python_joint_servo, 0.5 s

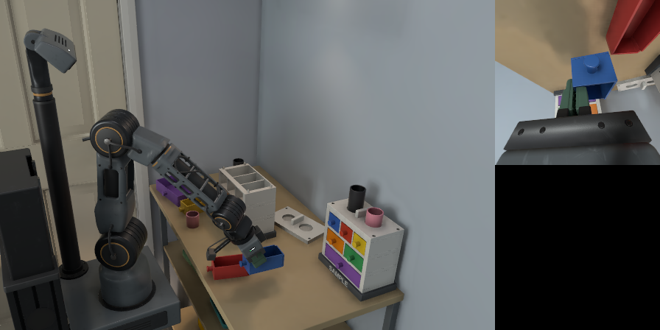R joints 33 -4 136 29 25 -51, 387 -166 102, 46 -5 -89, 10 99 0, 2. Torso joints 371. Base. Camera -142 -1053 870, 44 79 -42, 88 -47 2
arm.servo_j([0.576, -0.068, 2.381, 0.504, 0.443, -0.891])
arm.gripper.move(0.002)
torso.move(0.371)
base.move(0.000, 0.000, 0.000)

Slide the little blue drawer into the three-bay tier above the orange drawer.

arm.servo_j([0.302, -0.349, 2.318, 0.155, 0.709, -0.318])
arm.gripper.move(0.004)
